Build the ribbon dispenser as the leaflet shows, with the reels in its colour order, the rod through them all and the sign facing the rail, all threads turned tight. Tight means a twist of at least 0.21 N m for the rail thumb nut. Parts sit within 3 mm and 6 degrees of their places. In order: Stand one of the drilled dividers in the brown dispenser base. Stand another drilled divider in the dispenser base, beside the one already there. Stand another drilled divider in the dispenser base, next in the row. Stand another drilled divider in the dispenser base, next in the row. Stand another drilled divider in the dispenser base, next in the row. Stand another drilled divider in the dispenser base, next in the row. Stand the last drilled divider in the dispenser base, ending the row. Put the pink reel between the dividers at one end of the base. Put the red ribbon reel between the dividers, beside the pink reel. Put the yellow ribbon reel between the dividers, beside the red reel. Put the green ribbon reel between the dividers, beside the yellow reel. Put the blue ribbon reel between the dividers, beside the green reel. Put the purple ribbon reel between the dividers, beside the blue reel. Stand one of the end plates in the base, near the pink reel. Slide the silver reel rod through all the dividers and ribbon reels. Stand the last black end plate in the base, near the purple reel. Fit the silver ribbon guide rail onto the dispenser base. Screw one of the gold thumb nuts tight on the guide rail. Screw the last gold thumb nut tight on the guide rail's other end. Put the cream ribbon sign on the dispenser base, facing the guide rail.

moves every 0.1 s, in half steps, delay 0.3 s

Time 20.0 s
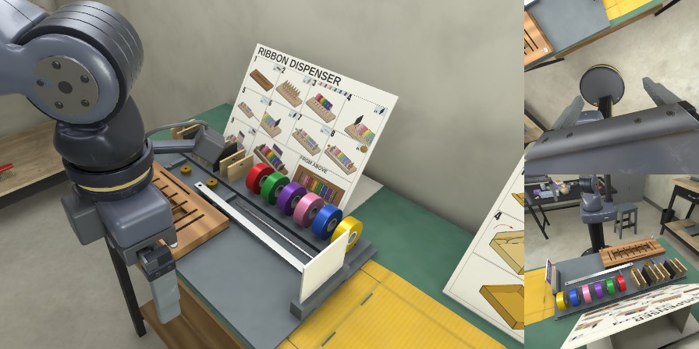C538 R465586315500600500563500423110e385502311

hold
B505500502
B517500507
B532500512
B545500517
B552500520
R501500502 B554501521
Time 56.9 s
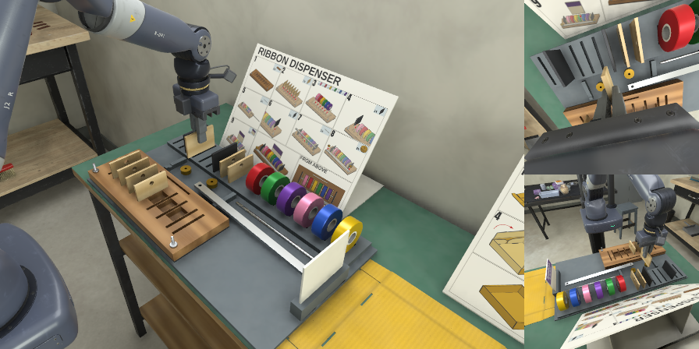C538 R456627443501600500570499429005e420520384

R447522415
R455536425
R471542451
R485540476
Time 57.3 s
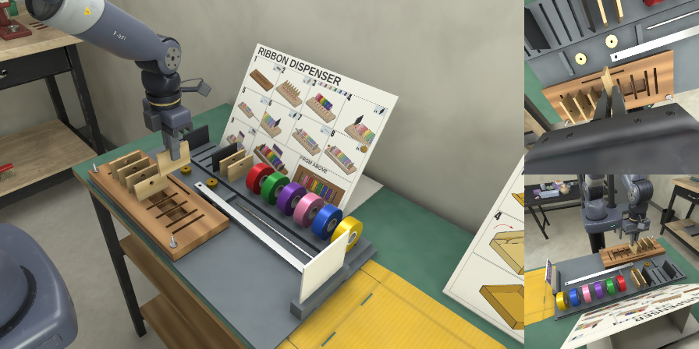C538 R444629423501600500570499429005e413511373

R494530489
R499518496
R501510497
R499506498
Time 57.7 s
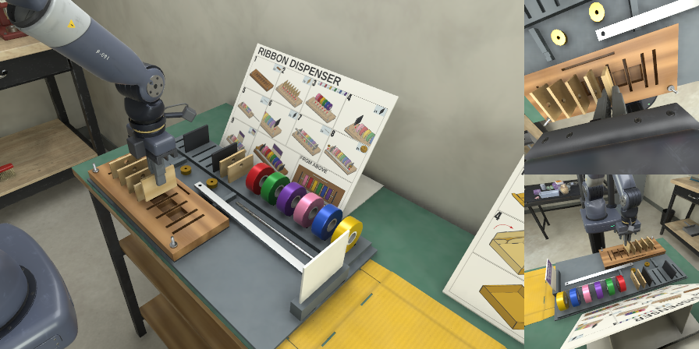C538 R440638416500600499570499429005e414511374

hold
hold
hold
R502506499
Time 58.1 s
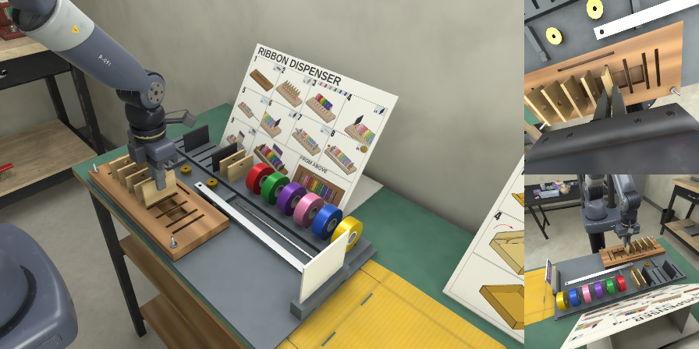C538 R440639416500600499570499429005e415512375

R502512499
R501514497
R499512498
R499514498
R499516498
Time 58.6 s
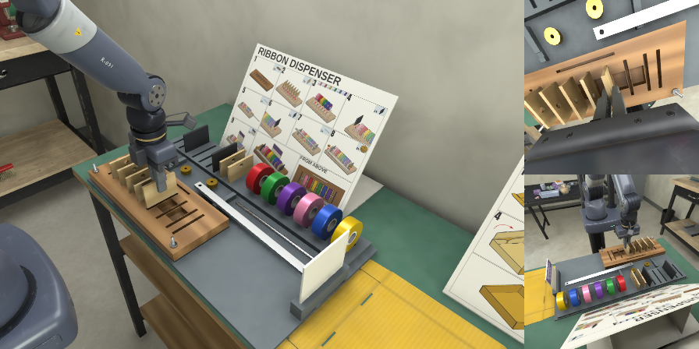C538 R441642416500600499570499429005e416513376

R499514498
R499510498
hold
hold
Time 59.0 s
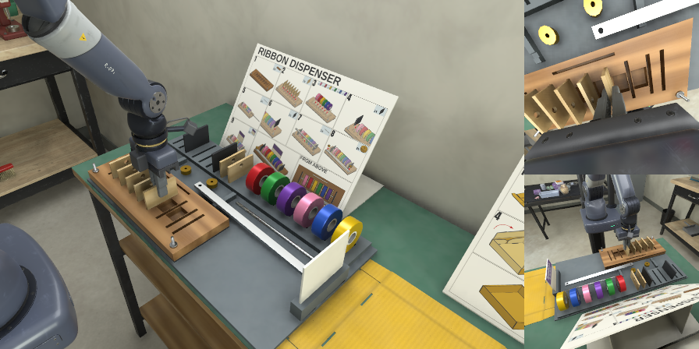C538 R440645416500600499570499429005e417515378

R499502498503498501510
hold
R499502498500500500500
hold
R502484499
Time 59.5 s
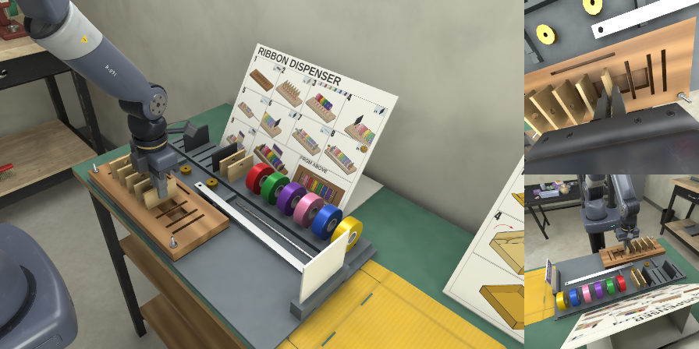C538 R440646416500600500571500429012e417515379

R502458499
R512446510
R534450530
R559462551
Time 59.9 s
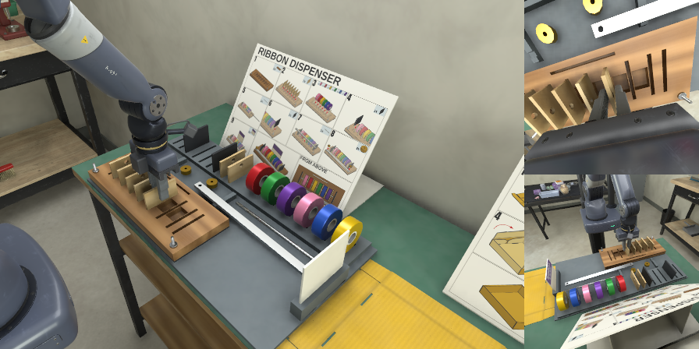C538 R441643416500600500571500429015e416513376

R575474564
R581484570
R585492573
R585500573502502499500
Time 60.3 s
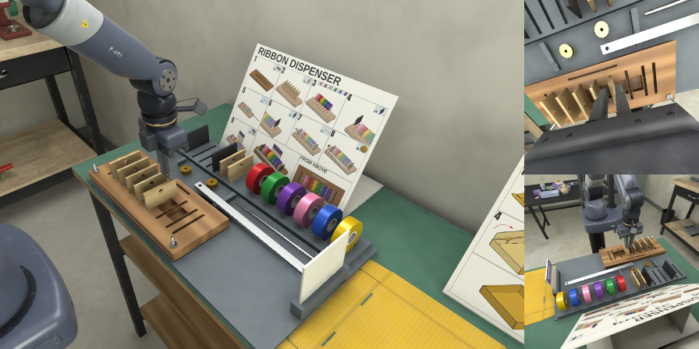C538 R449634425500600500571500429015e419515377

R584508571
R570516562
R553524546
R531524525
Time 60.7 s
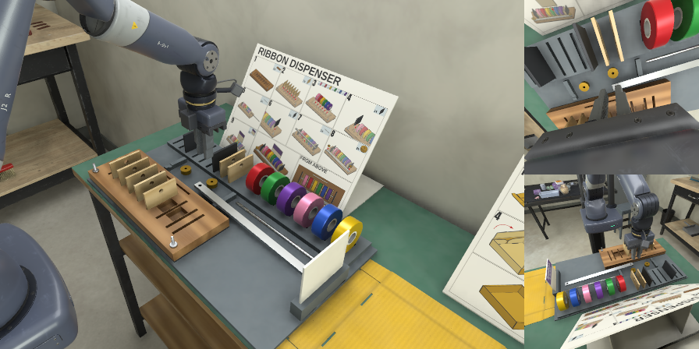C538 R468632441500600500570500429015e429527387

R512520508
R503514501
R500508500
R499502498
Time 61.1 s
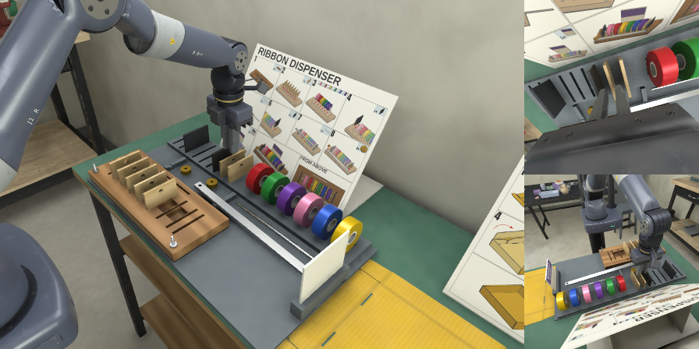C538 R478637450500600500570500429015e434535392

hold
hold
R499516498
R499534498497500499500
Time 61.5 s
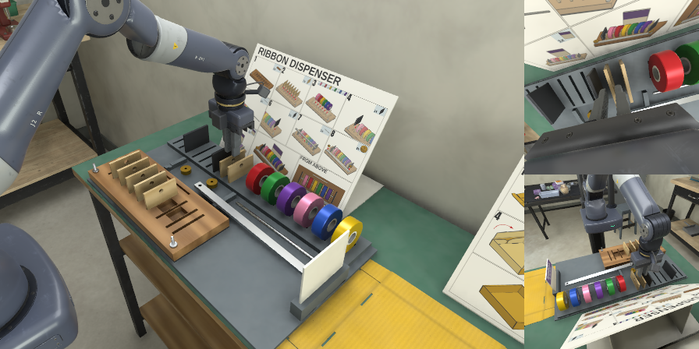C538 R478639450500600500570500429015e434536393

R499536496
R499526498
R499516496
R499510498
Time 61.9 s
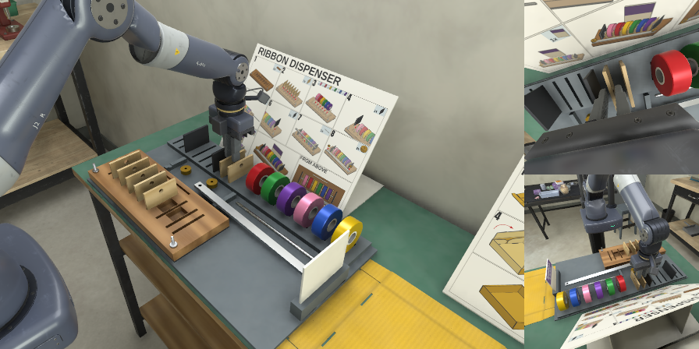C538 R478645450501600499570499429015e436539395

hold
hold
R499498498502500499484
hold
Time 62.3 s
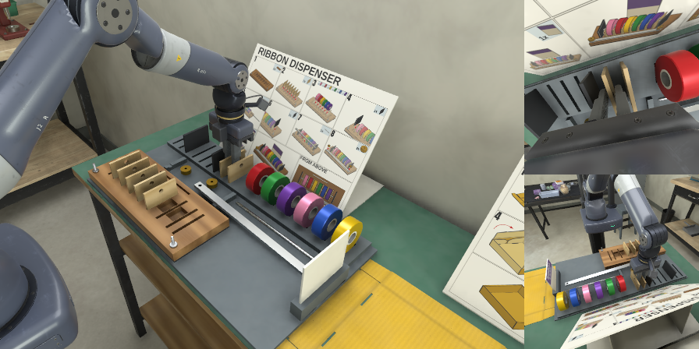C538 R478648450501600499570499429015e436540395

hold
hold
hold
hold
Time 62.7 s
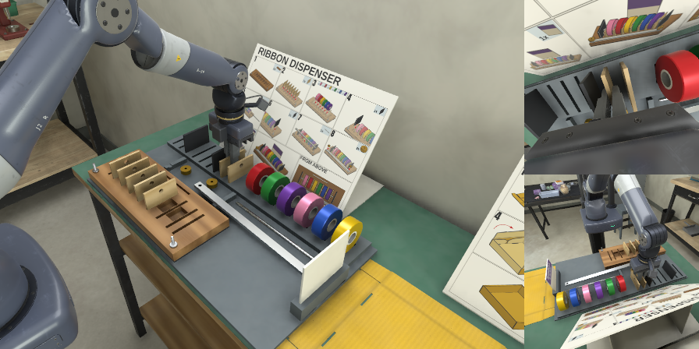C538 R478648450501600500570499429006e436540395

R499472498
R497448492
R479442472
R459452447
R445462426
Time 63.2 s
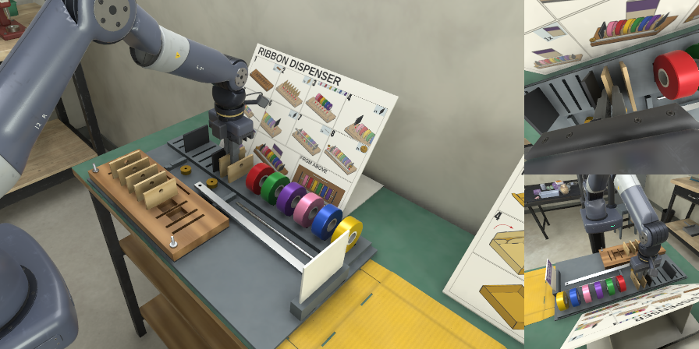C538 R477642450501600500570499429005e435537394

R437474415
R433482410
R431490410
R431498410499500503500
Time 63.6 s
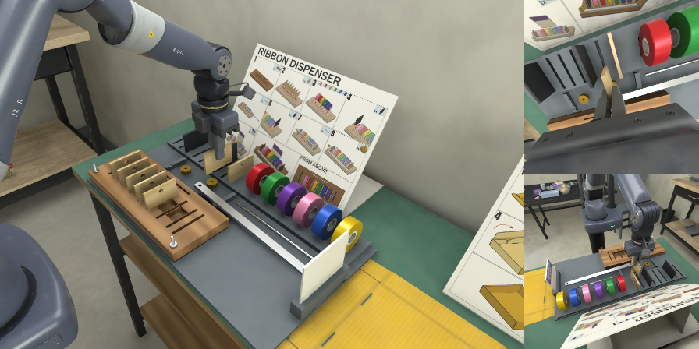C538 R466634435501600500570499429005e427522383

R434504413
R449514431
R466522453
R482522475
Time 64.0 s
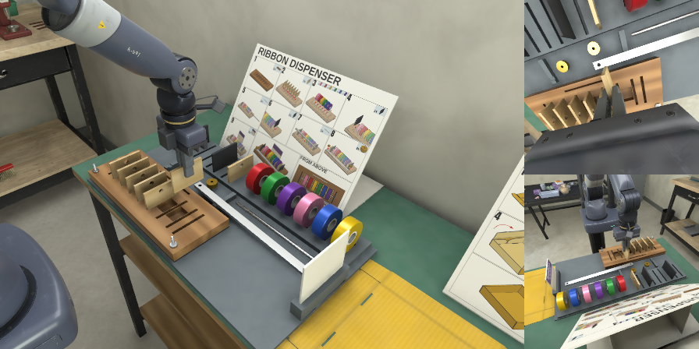C538 R452634416500600500570500429005e418512372

R493516492
R499512498
R500506500
R500502500
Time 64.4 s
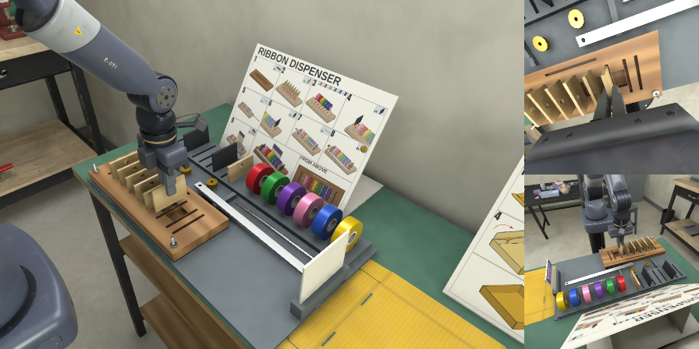C538 R447638409500600500570500429005e417511371

hold
hold
R499506498
R499512496502498499500
R499512496
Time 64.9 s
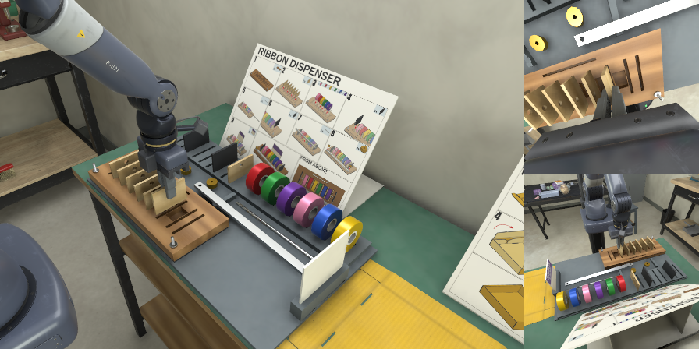C538 R447639410500600500570500429005e418512371

R499510498
R499514498
R499518498
R499514498
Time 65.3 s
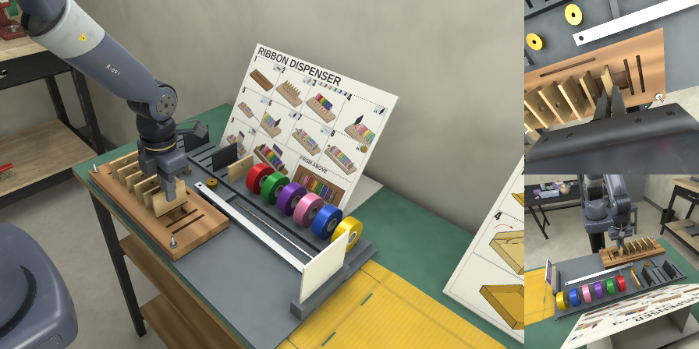C538 R447642409500600500571500429005e419513373

R499508498
R499504498
hold
hold
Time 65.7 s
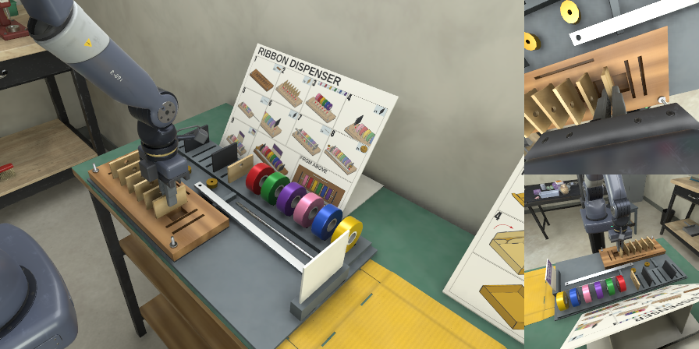C538 R447645409500600500571500429005e420514375

R500500500500500500510
hold
R499500498
hold
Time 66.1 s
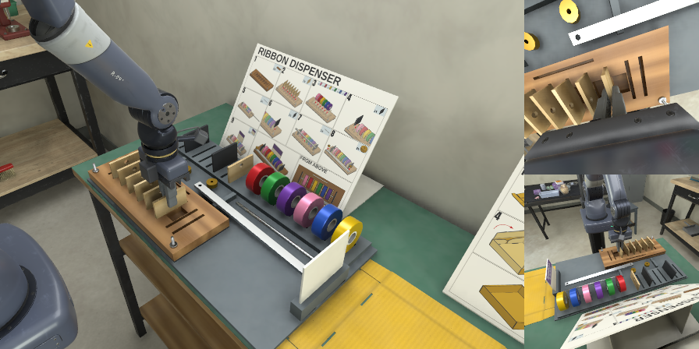C538 R447645409500600500571500429009e421514375

R499484498
R500460500
R513448512
R535450532
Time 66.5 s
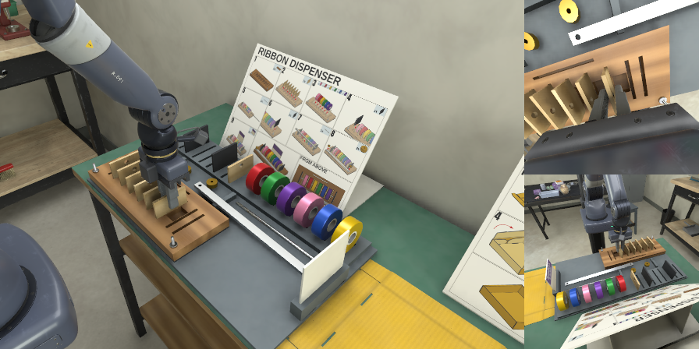C538 R447644409500600500571500429015e420514374

R557462551
R572474567
R579486575
R581494577499502498500
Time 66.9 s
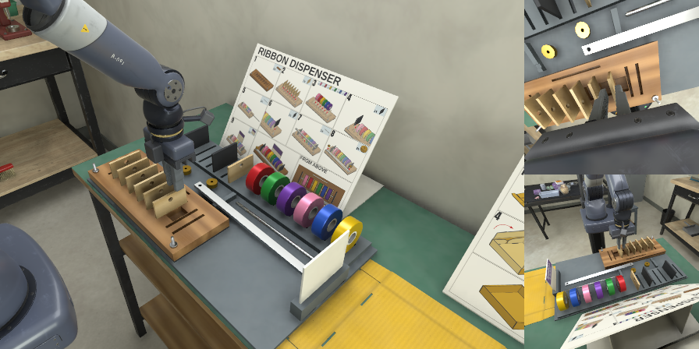C538 R454634416500600500571500429015e419512372

R581500575
R581508575
R571516565
R550524548
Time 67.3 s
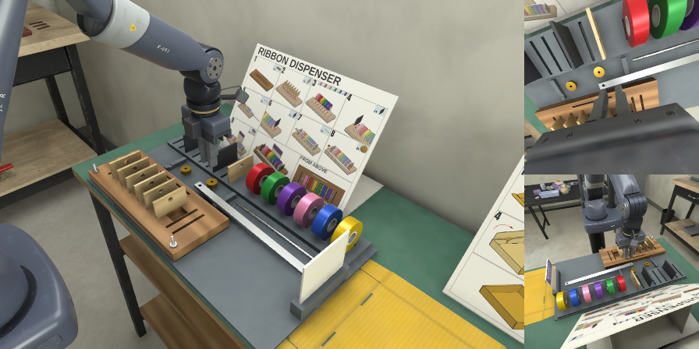C538 R471632433501600499570499429015e428522382

R530524529
R512520510
R503514501
R499508498500500500500
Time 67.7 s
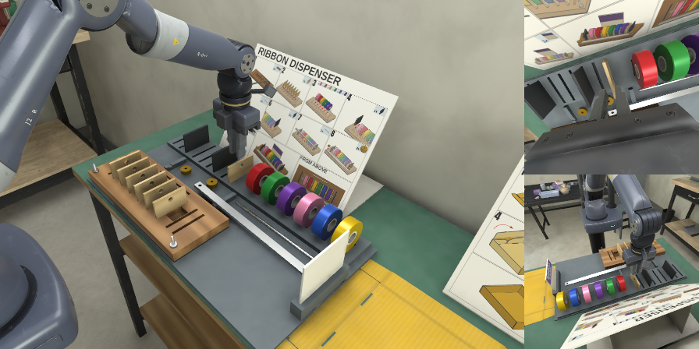C538 R482636444500600499570499429015e435532389

R499504498
hold
hold
hold
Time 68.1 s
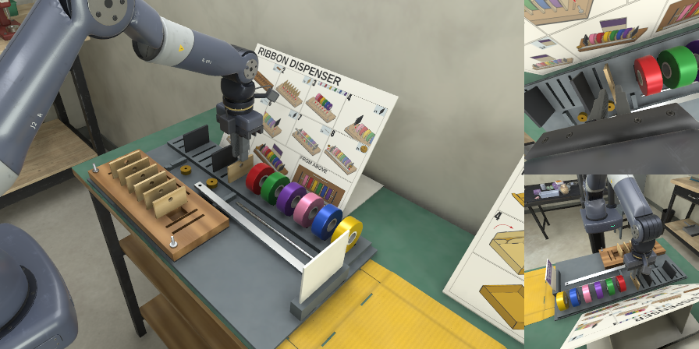C538 R483639445501600499570499429015e437536391

R499516496
R499532496
R499534498
R499526498
R499516498
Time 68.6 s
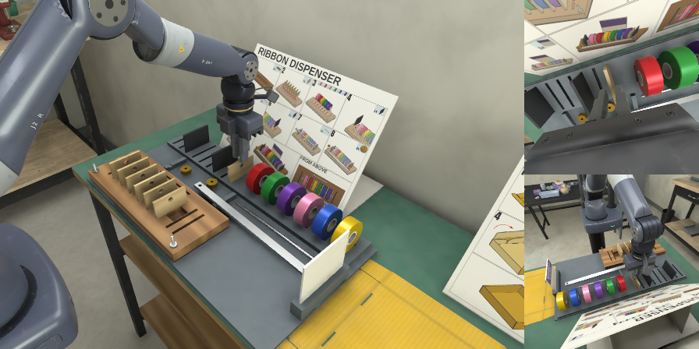C538 R483642445501600499570499429015e438537391

R499510498
hold
hold
R499498498502500499484
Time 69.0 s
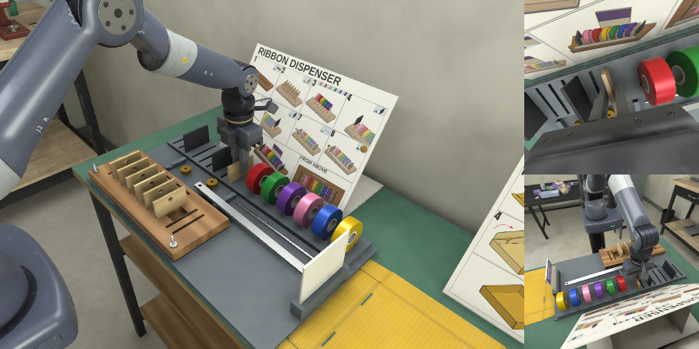C538 R483647445501600499570499429015e439540393

hold
R499498498500500500500
hold
hold
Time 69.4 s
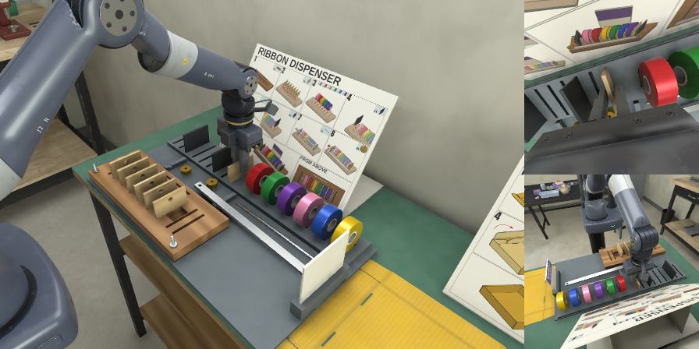C538 R483648445501600500570499429009e439539392

hold
R499476498
R498454494
R485446478
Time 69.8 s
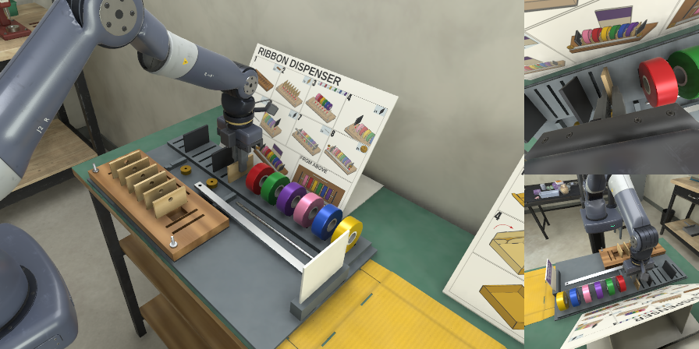C538 R483648445501600500570499429005e439540393

R472452459
R459462441
R449472425
R442480419
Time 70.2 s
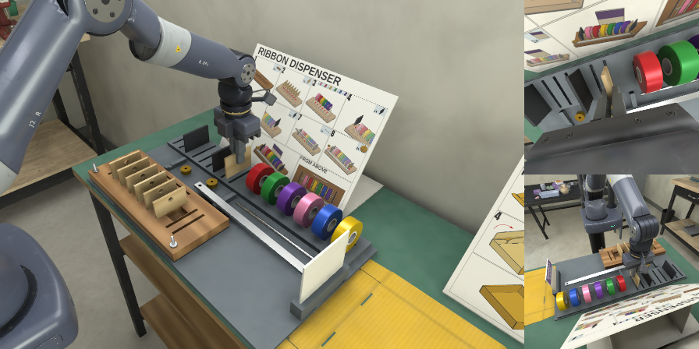C538 R480638441501600500570499429005e435531387

R442486417
R441492415
R441496415
R443504421
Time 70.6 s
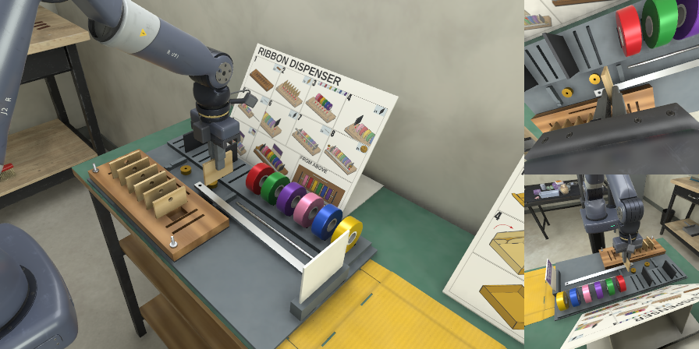C538 R468633424501600500570499429005e427518377

R448512428
R464518449
R481520471
R491520486
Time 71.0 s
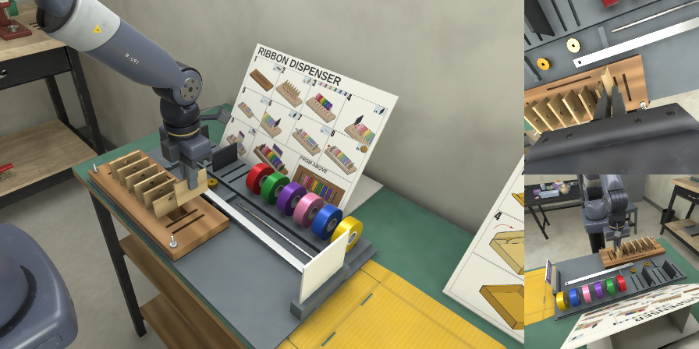C538 R456634407501600500570499429005e420511367

R498514494
R500508500
R500504500
hold
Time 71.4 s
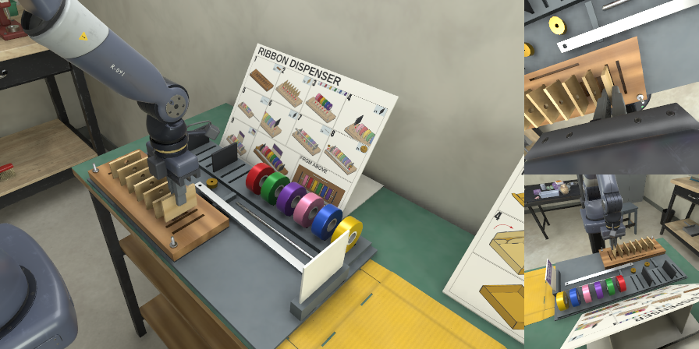C538 R454639403501600500570499429005e420511368

R499500498
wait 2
R499508498
R499516496502498499500
R499518498
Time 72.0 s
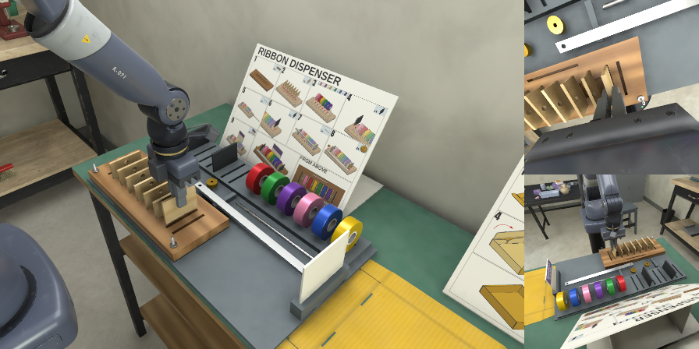C538 R454639403501600500570499429005e421511368

R499518498
R500516500
R497514499
hold
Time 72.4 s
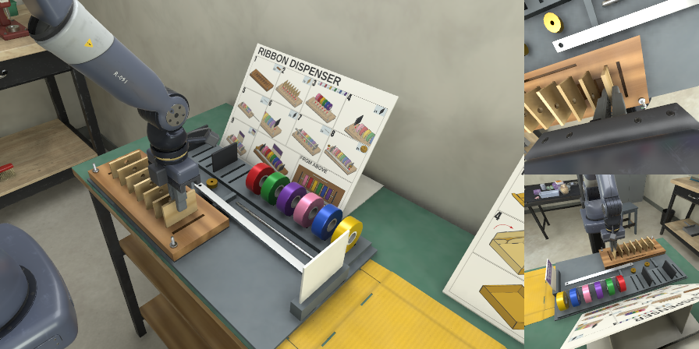C538 R454643403501600500571499429005e423513370

hold
R500500500
hold
R500500500500500500510
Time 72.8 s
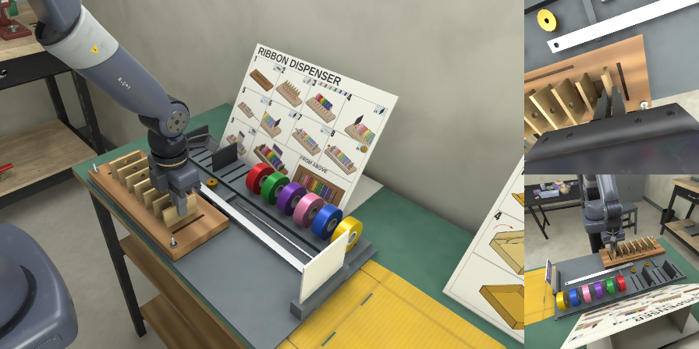C538 R454645403501600500571499429005e424514371

hold
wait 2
R499494498
R499472498
R504446499500502500500
